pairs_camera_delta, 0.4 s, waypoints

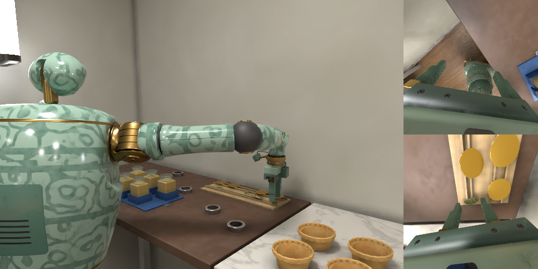R 269 226 1137, 1 99 14, 55 -13 83, 45. L -640 103 1326, 2 99 15, 100 -1 -7, 110. Base. Camera 435, -2 -99 -14

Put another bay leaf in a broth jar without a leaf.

R: position x=+0 y=+19 z=+5 rotation rx=+0.2 ry=+0.5 rz=-0.4 | L: position x=+0 y=+0 z=+0 | base forward=+0 left=+0 turn_left=+0.0
